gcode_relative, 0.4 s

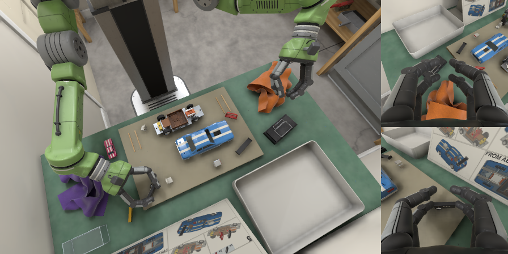R 646 -160 53, 62 57 -54, 68 -74 0, 24, tips 18 -21 144, 18 19 144, -18 29 146, -18 -29 146. L 555 331 150, 61 -43 -67, -57 -82 0, 16, tips 18 16 147, 18 -16 146, -18 -16 146, -18 16 146. Base. Camera 709 -37 643, -33 11 -94, 40 91 -3

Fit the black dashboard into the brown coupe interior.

T1 G91 G1 X0.0 Y0.0 Z0.0 A0.0 B0.0 C0.0 S42.9
T1 M100 (thumb) 0.0 -18.3 5.6
T1 M100 (index) 0.0 25.9 8.5
T1 M100 (middle) 0.0 24.8 8.8
T1 M100 (ring) 0.0 -25.8 8.8
T2 G91 G1 X0.0 Y0.0 Z0.0 A0.0 B0.0 C0.0 S15.7
